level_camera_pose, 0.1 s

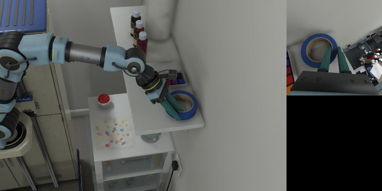R 171 832 617, 64 73 -23, -34 0 -94, 20. Camera 860, 5 77 64, 100 -6 0
R543708404564573477466500406020

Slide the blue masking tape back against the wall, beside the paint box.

R544708409565573478469500405000
